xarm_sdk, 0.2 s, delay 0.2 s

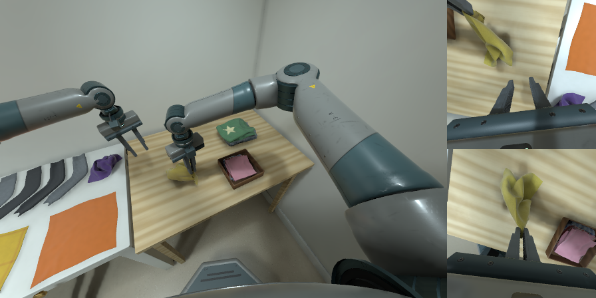R 520 85 134, 0 0 -100, 53 -85 0, 8. L 615 305 181, 3 -8 -100, -59 81 -8, 40. Base. Camera 136 -7 660, 68 -8 -73, -11 -99 0
right.set_servo_cartesian([520.4, 85.1, 134.1, 179.7, 0.1, 31.8])
right.set_gripper_position(53)
left.set_servo_cartesian([615.4, 305.5, 181.1, -175.5, -1.4, -144.1])
left.set_gripper_position(265)
base.move(0.0, 0.0, 0.0)

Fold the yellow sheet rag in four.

right.set_servo_cartesian([485.0, 63.6, 110.0, 179.8, 0.3, 31.8])
right.set_gripper_position(38)
left.set_servo_cartesian([632.9, 272.1, 162.0, -177.1, -0.3, -147.2])
base.move(-0.2, 0.1, 0.0)
